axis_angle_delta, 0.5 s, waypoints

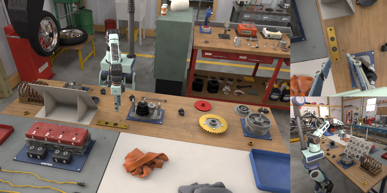R 642 200 161, -1 -1 -100, -100 -8 1, 60. Base. Camera 1823 559 1111, -81 -12 -58, -17 99 3

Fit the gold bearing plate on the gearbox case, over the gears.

position: 2.5 -4.2 -8.0; rotation: -0.06 0.01 -1.00 5.2
base: 0.0 0.0 0.0
